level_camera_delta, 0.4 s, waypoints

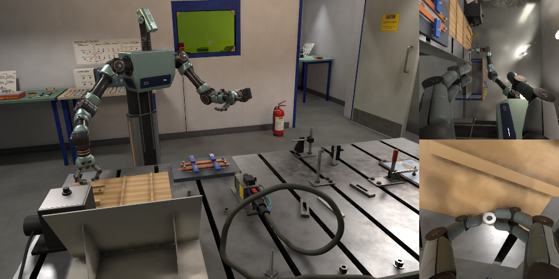R -621 699 1367, 0 100 0, -85 -1 -52, 18, tips 0 -20 129, 12 16 130, -12 15 130. L 30 412 1787, -79 4 -62, -7 -100 3, 64, tips 0 41 146, 12 -40 147, -12 -40 147. Base. Camera 707, -1 34 94, 100 4 0

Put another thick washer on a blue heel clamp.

R500502500501500499494t500503499i500496499m500496499 L500500500500500500499t500499500i500500500m500500500 B500500500
